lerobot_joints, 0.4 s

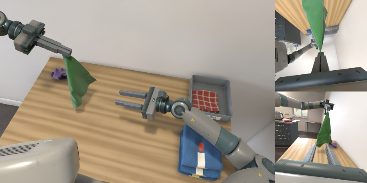R joints 52 45 -64 120 -74 30 -41, 510 30 233, 6 98 -21, 100 -6 0, 41. L joints 103 72 -96 105 161 -59 106, 540 238 413, 2 -95 -31, 100 2 1, 2. Torso joints 714. Base. Camera 55 -149 961, 57 13 -81, 26 -97 2
{"right_j1.pos": 52.0, "right_j2.pos": 44.5, "right_j3.pos": -64.1, "right_j4.pos": 120.4, "right_j5.pos": -73.6, "right_j6.pos": 29.5, "right_j7.pos": -40.9, "right_grip.pos": 32, "left_j1.pos": 103.2, "left_j2.pos": 71.9, "left_j3.pos": -96.4, "left_j4.pos": 104.7, "left_j5.pos": 161.4, "left_j6.pos": -59.4, "left_j7.pos": 106.4, "left_grip.pos": 2, "t1.pos": 714.4, "forward.pos": 0.0, "left.pos": 0.0, "turn_left.pos": 0.0}

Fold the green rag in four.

{"right_j1.pos": 52.5, "right_j2.pos": 44.6, "right_j3.pos": -64.1, "right_j4.pos": 120.6, "right_j5.pos": -73.8, "right_j6.pos": 29.5, "right_j7.pos": -40.3, "right_grip.pos": 32, "left_j1.pos": 89.7, "left_j2.pos": 74.6, "left_j3.pos": -84.3, "left_j4.pos": 107.3, "left_j5.pos": 165.3, "left_j6.pos": -54.5, "left_j7.pos": 103.8, "left_grip.pos": 2, "t1.pos": 710.4, "forward.pos": 0.0, "left.pos": 0.0, "turn_left.pos": 0.0}
